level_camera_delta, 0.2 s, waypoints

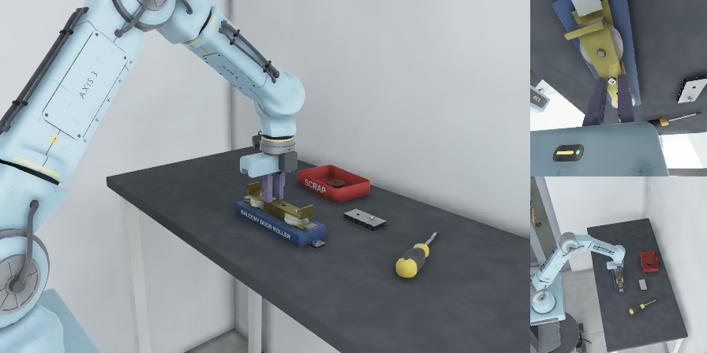R 26 349 889, 0 100 0, 79 0 61, 17. Base. Camera 412, 0 33 94, 100 -1 0

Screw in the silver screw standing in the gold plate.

R497500503500445500500 B500500500
